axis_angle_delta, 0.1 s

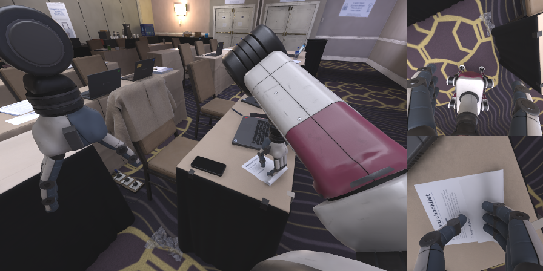R 461 -579 18, 0 0 -100, -100 3 0, 28, tips 0 -24 145, 23 21 147, 0 21 147, -23 21 147. L 531 -21 269, 0 0 -100, 0 -100 0, 126, tips 0 76 145, 23 -74 147, 0 -74 147, -23 -74 147. Camera 218 -52 520, 67 -50 -55, -60 -80 0

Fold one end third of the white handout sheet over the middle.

right position: -0.8 0.2 -0.5; rotation: 0.01 -0.01 -1.00 15.0; gripper: 2.8; thumb: 0.0 0.0 0.0; index: 0.0 0.1 0.0; middle: 0.0 0.1 0.0; ring: 0.0 0.3 0.1
left position: 0.0 -0.1 0.0
